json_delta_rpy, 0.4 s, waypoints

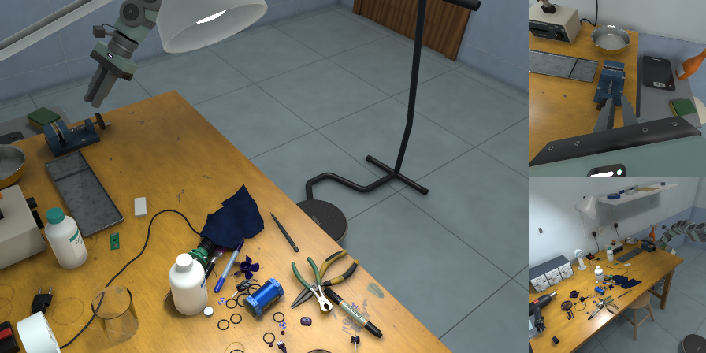R 548 14 86, 66 3 -75, 32 -91 25, 17. Base. Camera 754 1118 749, -42 -61 -67, -83 56 1

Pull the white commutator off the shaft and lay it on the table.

{"arm": {"position": {"x": 32.6, "y": -20.5, "z": 8.2}, "rotation": {"roll": -10.4, "pitch": 13.8, "yaw": 16.9}}, "base": {"forward": 0.0, "left": 0.1, "turn_left": 0.0}}
